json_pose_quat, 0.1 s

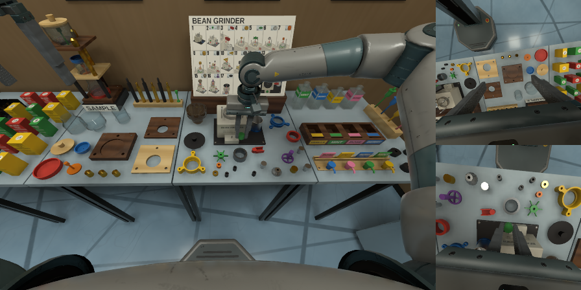R 548 -99 75, -1 0 -100, 6 100 0, 24. L 478 407 351, 0 0 -100, 0 100 0, 128. Base. Camera 131 0 544, 61 -1 -79, -1 -100 0
{"right": {"position": [0.548, -0.099, 0.075], "rotation": [0.003, -0.030, -1.000, 0.002], "gripper": 0.024}, "left": {"position": [0.478, 0.407, 0.351], "rotation": [0.001, 0.000, -1.000, 0.000], "gripper": 0.128}, "base": [0.000, 0.000, 0.000]}

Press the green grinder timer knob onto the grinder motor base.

{"right": {"position": [0.568, -0.066, 0.071], "rotation": [-0.001, -0.005, -1.000, -0.001], "gripper": 0.013}, "left": {"position": [0.478, 0.408, 0.351], "rotation": [0.000, 0.001, -1.000, 0.000]}}
